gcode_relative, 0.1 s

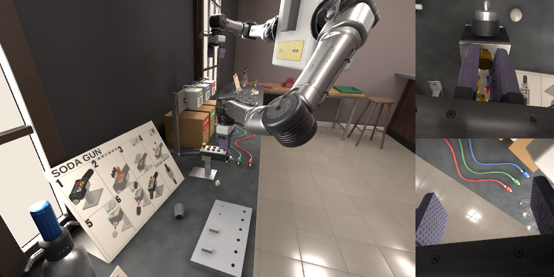R 326 -402 510, 4 3 -100, 47 -88 -1, 94. L 353 94 168, 0 0 -100, 50 87 0, 16. Base. Camera 517 824 549, -11 -90 -42, -99 11 1

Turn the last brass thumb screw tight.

T2 G91 G1 X-0.1 Y-0.1 Z0.0 A0.4 B-0.2 C-10.9 S6.9
